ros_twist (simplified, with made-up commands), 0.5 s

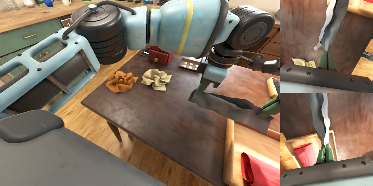R 531 -250 136, 0 1 -100, 100 -10 0, 3. L 550 -63 135, 0 0 -100, -100 10 0, 2. Base. Head 25 50. Camera 219 32 427, 58 27 -77, 42 -91 0

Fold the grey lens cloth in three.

right_twist: {linear: {x: 0.000, y: 0.000, z: 0.000}, angular: {x: 0.00, y: 0.00, z: 0.00}}
right_gripper: {position: 0.000}
left_twist: {linear: {x: 0.000, y: 0.000, z: 0.000}, angular: {x: 0.00, y: 0.00, z: 0.00}}
left_gripper: {position: 0.002}
cmd_vel: {linear: {x: 0.000, y: -0.028}, angular: {z: 0.000}}
head: {pan: 0.00, tilt: 0.00}
